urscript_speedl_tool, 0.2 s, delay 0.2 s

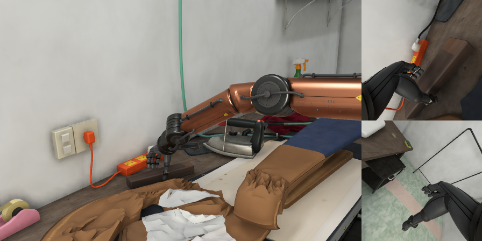R 879 222 858, 0 100 0, 66 0 75, 81, tips 13 -10 103, 18 89 104, 3 90 105, -11 90 102. L -89 505 1063, -17 99 3, 45 10 -89, 64, tips 13 -1 104, 18 -78 105, 3 -77 105, -10 -78 102. Camera 530, -1 30 95, 100 4 0

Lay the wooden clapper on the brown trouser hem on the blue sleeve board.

speedl(in_tool([0.000, 0.000, 0.000, 0.00, 0.00, 0.00]), a=5) # right
rq_move(0) # right
set_thumb([0.000, 0.000, 0.000]) # right
set_index([0.000, 0.000, 0.000]) # right
set_middle([0.000, 0.000, 0.000]) # right
set_ring([0.000, 0.000, 0.000]) # right
speedl(in_tool([0.000, 0.000, 0.000, 0.00, 0.00, 0.00]), a=5) # left
rq_move(54) # left
set_thumb([0.000, 0.000, 0.000]) # left
set_index([0.000, 0.000, 0.000]) # left
set_middle([0.000, 0.000, 0.000]) # left
set_ring([0.000, 0.000, 0.000]) # left
